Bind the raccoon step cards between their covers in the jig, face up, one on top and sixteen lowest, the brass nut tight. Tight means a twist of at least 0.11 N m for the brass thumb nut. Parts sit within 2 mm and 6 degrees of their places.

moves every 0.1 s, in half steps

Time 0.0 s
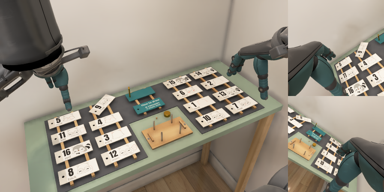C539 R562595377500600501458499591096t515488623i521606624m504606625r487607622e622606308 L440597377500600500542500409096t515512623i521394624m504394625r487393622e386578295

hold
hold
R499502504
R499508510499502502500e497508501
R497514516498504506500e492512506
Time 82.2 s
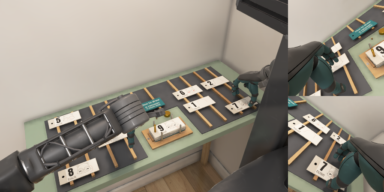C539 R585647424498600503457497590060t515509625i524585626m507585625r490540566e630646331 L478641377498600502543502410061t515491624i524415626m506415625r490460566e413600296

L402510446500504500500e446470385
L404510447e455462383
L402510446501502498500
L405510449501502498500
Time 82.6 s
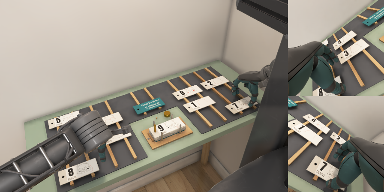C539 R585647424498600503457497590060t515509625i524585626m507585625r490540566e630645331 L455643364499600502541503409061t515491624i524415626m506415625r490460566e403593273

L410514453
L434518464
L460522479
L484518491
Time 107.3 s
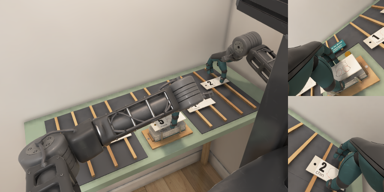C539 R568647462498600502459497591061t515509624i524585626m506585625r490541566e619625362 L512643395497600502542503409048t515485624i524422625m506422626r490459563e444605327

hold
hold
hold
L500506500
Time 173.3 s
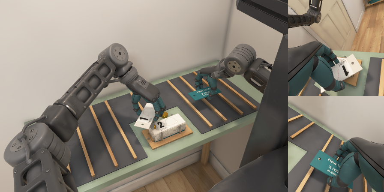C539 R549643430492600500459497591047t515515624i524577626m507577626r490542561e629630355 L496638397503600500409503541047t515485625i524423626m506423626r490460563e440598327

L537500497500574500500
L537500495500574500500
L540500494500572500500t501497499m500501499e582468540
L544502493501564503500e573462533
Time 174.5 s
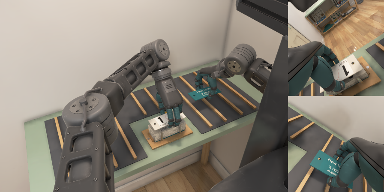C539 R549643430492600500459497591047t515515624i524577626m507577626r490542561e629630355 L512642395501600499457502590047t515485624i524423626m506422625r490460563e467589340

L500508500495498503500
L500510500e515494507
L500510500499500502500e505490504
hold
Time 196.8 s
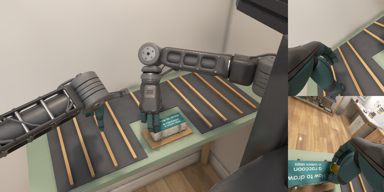C539 R500641389498600500497500400031t515524624i523569625m507570625r490540566e579592377 L456629383499600503542503409060t515491624i524415625m506415625r490460566e406577290

R500500500503390497500e395464467
R500500500503392497500e410454467
R501500503504392499500e431446472
R503498503504394499500e450444478
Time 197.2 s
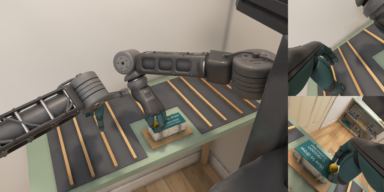C539 R500642389499600499567500426031t515524624i523569625m507570625r490540566e561584371 L456629383499600503542503409060t515491624i524415625m506415625r490460566e406577290

R503498505503424499500
hold
R502502501501492498500
R500500500
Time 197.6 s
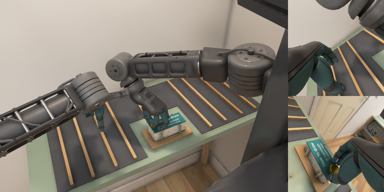C539 R500641389500600500583500444031t515524624i523569625m507570625r490540566e558580369 L456629383499600503542503409060t515491624i524415625m506415625r490460566e406577290

hold
hold
Rt500504500i500497500m499496500
Rt500505500i500496500m499495500
Rt500505500i500496500m500495500
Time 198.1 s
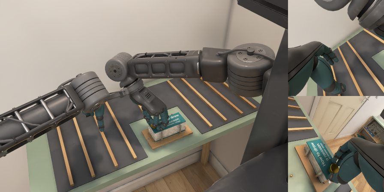C539 R500641389500600500583500444025t515526624i523567625m506567625r490540566e557580368 L456629383499600503542503409060t515491624i524415625m506415625r490460566e406576290

Rt500502500i500496500m500495500
Rt500499500i500496500m500495500
Ri500496500m500499500
Rt500503499i500501500m500499499
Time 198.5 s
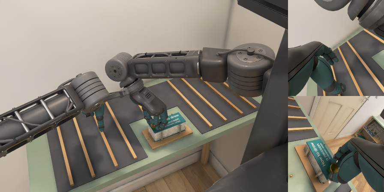C539 R500641389500600500583500444022t515527624i524564625m506563625r490540566e557580369 L456629383499600503542503409060t515491624i524415625m506415625r490460566e406576290

Rt501508498i500500499m500497498r500500499
Rt501511498i500498499m500496498r500500497
Rt501509498i499496499
R500500500500502500500m500495498r500500497
R500500500500528500500r500500497
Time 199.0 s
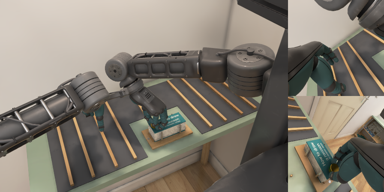C539 R500642389500600500582500443020t515528624i523564625m506563625r490540562e557580368 L456629383499600503542503409060t515491624i524415625m506415625r490460566e406576290

R501500498500560500500e518506510
R502502501500580500500r500500497
R502502501500584500500
R503502499499586502500t501510498r500501497
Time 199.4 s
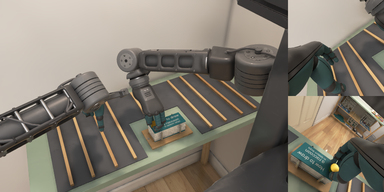C539 R500642389500600501541501409020t515528624i523563625m507563625r490540559e563582371 L456629383499600503542503409060t515491624i524415625m506415625r490460566e406577290

R501502498499586502500t501511497i500496499m499494498e576510532
R500502500499586502500r500501498
R500502500498586499500r500501499e586504525
R501502498497586501500i499496499m500494498
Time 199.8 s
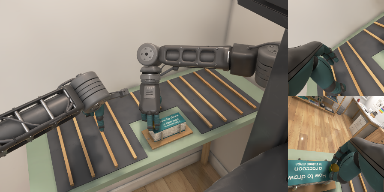C539 R500641389500600500481500402019t515529624i524563625m506563625r490542557e579584378 L456629383499600503542503409060t515491624i524415625m506415625r490460566e406576290

R501500498499586502500r499501499
R501502498499586502500e592496514
R500502500499584502500
R500500500499584502500
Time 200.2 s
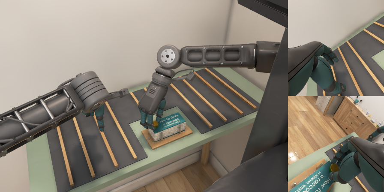C539 R500641389500600501429500429019t515529624i523563625m506563625r489543556e596583381 L456629383499600503542503409060t515491624i524415625m506415625r490460566e406576290

R501502498499586502500e573472502
R500500500499584502500
R500500500499582502500
R500500500499574502500e522432496
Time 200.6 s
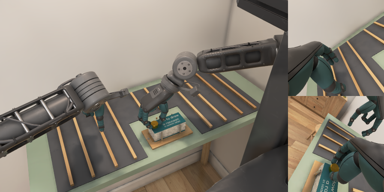C539 R500642389499600501402499480019t515529624i523563625m506563625r489543556e609576381 L456629383499600503542503409060t515491624i524415625m506415625r490460566e406577290

R501500498499566502500
R500500500498560499500
R501500498498560499500e495464496
R499502496498560499500e502506501
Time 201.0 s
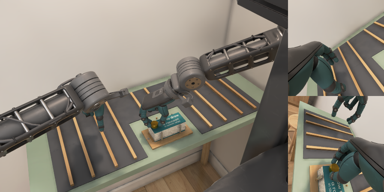C539 R500642389500600501403499523019t515529624i523563625m506563625r489543556e609563380 L456629383499600503542503409060t515491624i524415625m506415625r490460566e406576290

R499502497500564500500e507540504
R498502499500572500500
R500502500500580500500
R500502500500586500500
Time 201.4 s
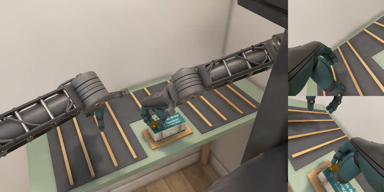C539 R500642389499600501421499562019t514529624i523563625m506563625r489543556e608569380 L456629383499600503542503409060t515491624i524415625m506415625r490460566e406576290

R500502500500588500500
R498502499500586500500e430512501
R498502499499586497500
R500502500499586497500e422510494
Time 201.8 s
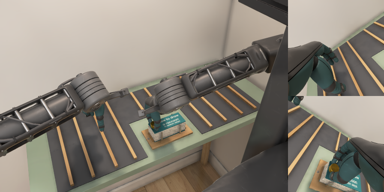C539 R499642389499600501477499597019t514529624i523563625m506563625r489543556e596572381 L456629383499600503542503409060t515491624i524415625m506415625r490460566e406576290

R500502500501582498500
R500502500501554498500
hold
Rt503511498i499495499r500501500
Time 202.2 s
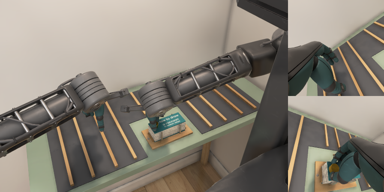C539 R499642389499600501508499600019t514529624i523563625m506563625r489543556e586574380 L456629383499600503542503409060t515491624i524415625m506415625r490460566e406577290

hold
Rt502508498i500497499m500496499
Rt500503499i500499499m500499499r500499500
R500502500500490500500t499499500i500501500m500501500
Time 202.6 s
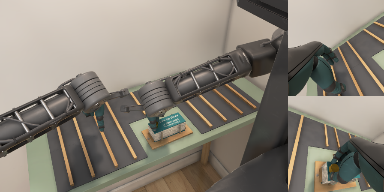C539 R499642389500600501508499600020t515528624i524563625m506563625r489543556e586574380 L456629383499600503542503409060t515491624i524415625m506415625r490460566e406577290

R500502500500456500500t500497500i500503500m500503500e538488506
R502502501498422499500t500496500i500505500m500504500
R502500501498400499500i500504500e586482506
R502500501500392500500t500499500i500503500m500504500r500499502
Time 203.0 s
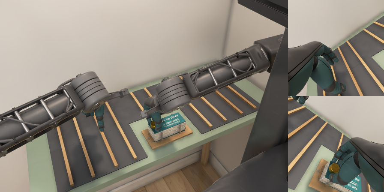C539 R499642389500600501454499589028t514524624i524568625m506567625r489542556e597572381 L456629383499600503542503409060t515491624i524415625m506415625r490460566e406576290

R500496500499392502500r500499505e578484497
R502498501499396502500i500501500r501498506e563476494
R501496503499410502500t501500500r501499506
R499496504499424502500r501499505e522482496
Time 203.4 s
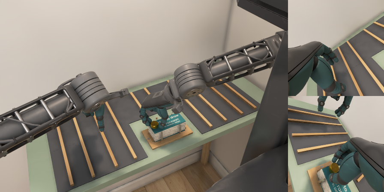C539 R500642389500600501408500540030t515524624i524569625m506570625r490540563e609568380 L456629383499600503542503409060t515491624i524415625m506415625r490460566e406577290

R497498501499432502500i500501500
R497498503499436502500r500500502
R499500502500436500500e503546503
R500500500500436500500e501574503
